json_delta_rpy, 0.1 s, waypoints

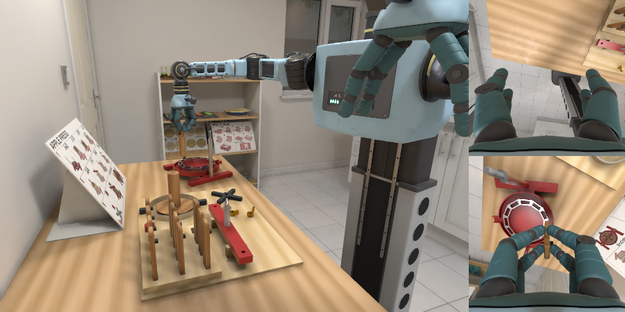R 339 -595 995, 0 2 -100, 98 19 0, 0, tips 19 -9 129, 19 7 129, -19 11 132, -19 -11 132. L 409 290 1167, 0 0 -100, 0 -100 0, 112, tips 19 66 131, 19 -66 131, -19 -66 131, -19 66 131. Base. Camera 744 470 1212, -49 -82 -28, -86 51 0

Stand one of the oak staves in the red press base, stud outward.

{"right": {"position": {"x": 1.4, "y": -19.6, "z": -30.8}, "rotation": {"roll": -0.8, "pitch": -0.2, "yaw": -4.8}, "thumb": {"thumb_x": 0.0, "thumb_y": 15.8, "thumb_z": -7.9}, "index": {"index_x": 0.0, "index_y": -21.7, "index_z": -12.6}, "middle": {"middle_x": 0.0, "middle_y": -28.3, "middle_z": -16.2}, "ring": {"ring_x": 0.0, "ring_y": 28.3, "ring_z": -16.2}}, "left": {"position": {"x": 0.1, "y": -0.2, "z": 0.0}}, "base": {"forward": 0.5, "left": 0.5, "turn_left": 0.0}}
